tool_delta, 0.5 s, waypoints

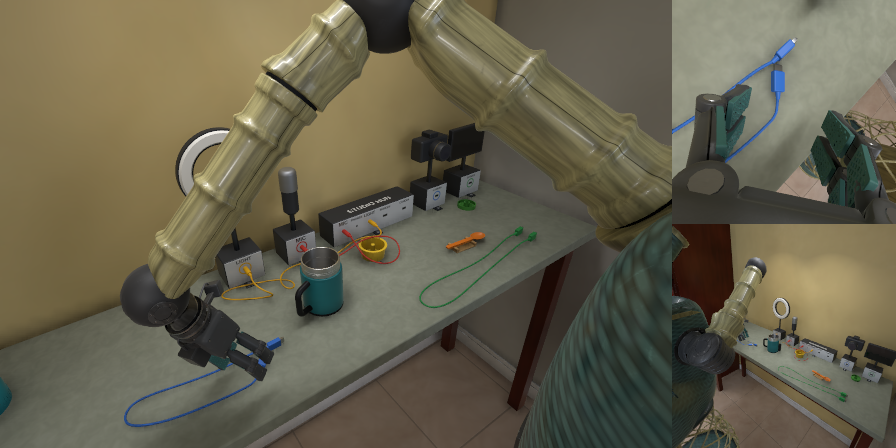R -187 553 478, 31 91 28, 89 -17 -43, 75. Base. Camera 624, -2 51 86, 100 4 0

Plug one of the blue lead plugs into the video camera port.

R511512502528469470500 B500500500
